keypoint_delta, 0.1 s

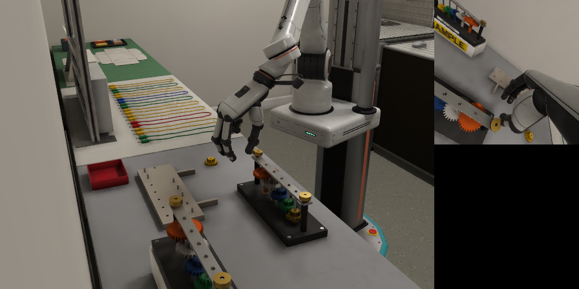R 49 521 1139, 0 100 1, -93 1 -37, 35, tips 15 40 175, 34 97 178, 9 97 178, -14 57 94, -31 55 84. Base. Camera 1452, -1 40 92, 100 3 0

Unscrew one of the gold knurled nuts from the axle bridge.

R513500485503501500495500497t508498501r500500499l500500500
